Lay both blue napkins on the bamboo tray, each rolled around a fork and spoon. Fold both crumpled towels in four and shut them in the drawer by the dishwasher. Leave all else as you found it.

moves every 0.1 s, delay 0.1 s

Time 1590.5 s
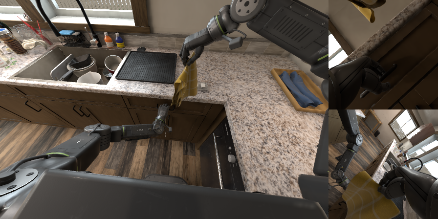C555 R519559346495599516402492516000t515538603i519549606m502548605r489542603l477544592e597536289 L502659363521569569480572434015t513473604i518446605m503445605r490444602l476442592e429606291 E506554

Lt500492498i500505499m500503499
Lt499500500i500502500m500502500r500502500l500502500
Lt500496499i500503499m500501499r500501500l500501500
Lt501487495i499508497m500504498
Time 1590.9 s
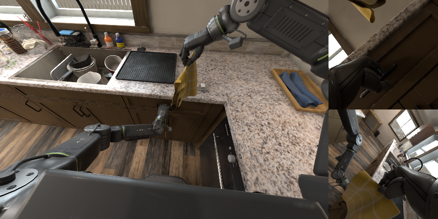C555 R519559346495599516402492516000t515538603i519549606m502548605r489542603l477544592e597536289 L502659363521569569480572434010t513470603i518449605m503447605r490447602l477446592e429606291 E506554

L499499500499500499500t500500501i500502500m500504500r500503500l500503500
Lt500498500i500501500m500501500r500505500l500505500
Lt501490495i500507497m500502499
Lt504473485i499516493m501508497r500501500l500501500
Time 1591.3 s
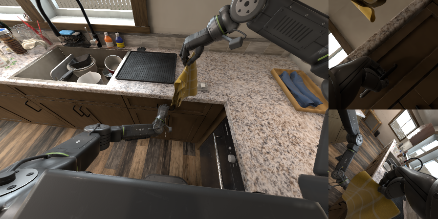C555 R519559346495599516402492516000t515538603i519549606m502548605r489542603l477544592e597536289 L502659363521570568480571433003t513467603i517452604m503450604r490451603l477449592e429606291 E506554

Lr500503500l500503500
Li500514494
Lt503481490i501513495r500504500l500503500
Lt503485493i501512496m500501500l500502500
